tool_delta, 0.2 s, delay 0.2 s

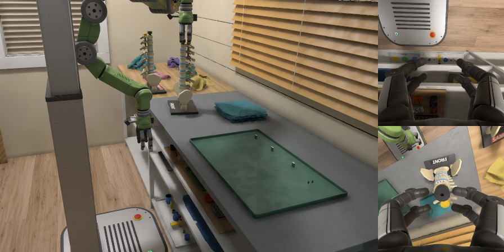R -12 227 1593, 0 100 0, 5 0 100, 40, tips 18 -28 130, 18 28 131, -18 28 131, -18 -28 130. L -208 686 1405, 0 100 0, -35 0 94, 59, tips 18 38 146, 18 -38 147, -18 -38 146, -18 38 147. Base. Camera 1320, 1 39 92, 100 -2 0

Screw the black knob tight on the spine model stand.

R499500494500500500499t500499500i500501500m500500500r500501501 L500500500500500500501t500500500i500499500m500500500r500500500 B500500500
